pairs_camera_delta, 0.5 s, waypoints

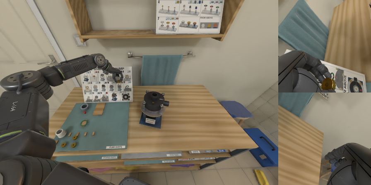R 478 73 263, 0 74 67, 31 -64 71, 81, tips 13 -10 103, 18 89 104, 3 90 105, -11 90 102, -24 88 86. L -149 -83 671, 0 74 67, -79 41 -45, 18, tips 13 -24 105, 20 -55 105, 5 -55 105, -9 -36 47, -18 -35 43. Base. Head 18 42. Camera 613, 0 -74 -67

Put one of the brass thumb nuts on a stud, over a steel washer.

R: position x=+0 y=+0 z=+0 rotation rx=+0.1 ry=+0.0 rz=+0.0 | L: position x=+144 y=-6 z=-49 rotation rx=+0.2 ry=-5.9 rz=-5.5 grip=-15 thumb thumb_x=+2 thumb_y=-14 thumb_z=-4 index index_x=-1 index_y=+7 index_z=-1 middle middle_x=+0 middle_y=+7 middle_z=-2 ring ring_x=+0 ring_y=+0 ring_z=+0 little little_x=+0 little_y=+1 little_z=+0 | base forward=+0 left=+0 turn_left=+0.0
